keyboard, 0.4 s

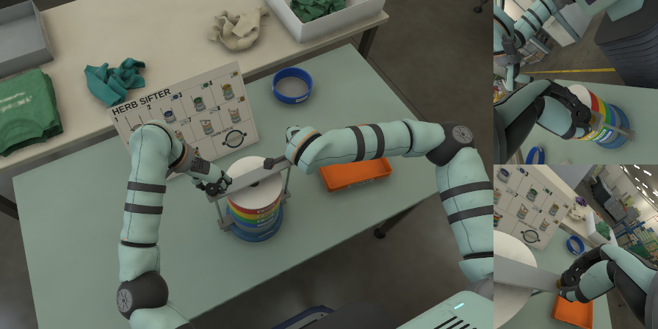R 88 745 423, 0 100 0, 0 0 100, 29, tips 14 18 105, 18 60 106, 3 59 105. L -105 746 329, 0 100 -1, -100 0 9, 30, tips 12 -18 104, 18 -60 106, 3 -60 105. Base. Camera 1062, -3 89 46, 100 3 0

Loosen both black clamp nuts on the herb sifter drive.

R> s1 q43 x18 thumb 1 18 -7 index 0 -14 -6 middle 1 -10 -3 L> s1 q43 j1 x18 thumb 3 -17 -6 index -1 11 -3 middle 0 5 -1
